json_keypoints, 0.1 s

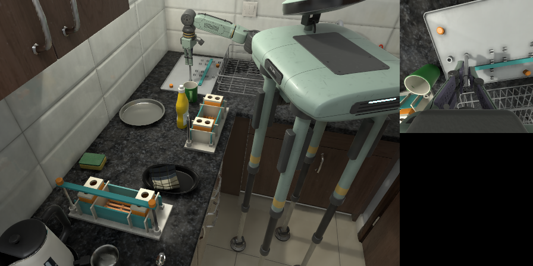R 760 304 147, 0 0 -100, 80 -60 0, 10. Base. Camera -719 579 907, 74 -17 -65, -22 -98 0
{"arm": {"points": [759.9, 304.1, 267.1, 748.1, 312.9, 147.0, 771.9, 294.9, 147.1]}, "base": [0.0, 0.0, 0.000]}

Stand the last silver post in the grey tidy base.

{"arm": {"points": [751.1, 296.7, 295.1, 740.2, 304.9, 175.1, 762.1, 288.4, 175.1]}}
